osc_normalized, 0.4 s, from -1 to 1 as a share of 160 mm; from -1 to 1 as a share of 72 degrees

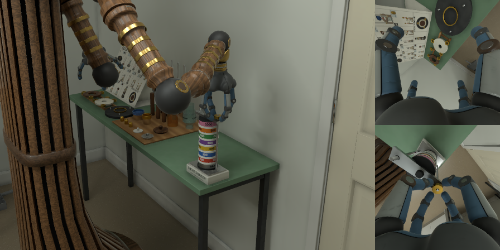R 477 -348 284, 0 -1 -100, -6 -100 1, 37, tips 0 -28 178, 29 0 179, 0 28 178, -28 0 178. L 395 581 246, 39 42 -82, -23 -82 -53, 195, tips 0 110 179, 110 0 179, 0 -110 179, -110 0 179. Base. Camera -574 -1757 951, 50 78 -37, 84 -54 0

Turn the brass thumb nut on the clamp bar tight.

[0.002, 0.006, 0.000, 0.000, -0.001, 0.634, 0.63, 0.000, 0.000, 0.000, -0.007, 0.000, -0.006, 0.000, 0.000, 0.000, 0.000, 0.000, 0.000, 0.000, 0.000, 0.000, 0.000, 0.000, 0.000, -1.00, 0.000, 0.000, 0.000, 0.000, 0.000, 0.000, 0.000, 0.000, 0.000, 0.000, 0.000, 0.000, 0.000, 0.000, 0.000]
